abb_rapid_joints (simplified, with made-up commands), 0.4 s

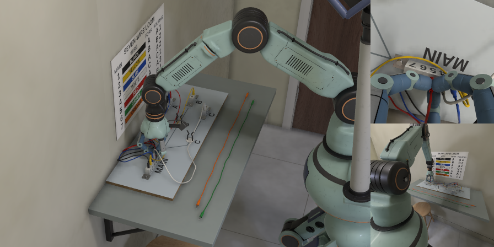R joints -15 45 83 -3 46 -62, 544 149 48, -1 0 -100, 19 98 -1, 2, tips 0 -9 133, 6 4 131, -9 7 133. Torso joints 274. Base. Camera -15 1445 1254, 26 -75 -61, -94 -35 2
MoveAbsJ [-14.7,44.8,82.6,-3.0,45.6,-62.1], v10, fine, tool0;
g_MoveTo 2.2;
Set_thumb [0.0,-8.8,133.0];
Set_index [6.2,3.7,131.2];
Set_middle [-8.6,7.4,133.3];
Set_torso [274.1];
Set_base [0.0,0.0,0.0];

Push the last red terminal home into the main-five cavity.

MoveAbsJ [-14.7,44.6,82.6,-2.9,45.7,-62.2], v10, fine, tool0;
g_MoveTo 19.6;
Set_thumb [0.0,-19.6,133.8];
Set_index [16.3,9.5,132.6];
Set_middle [-16.6,9.8,132.7];
Set_base [0.0,-0.1,0.0];
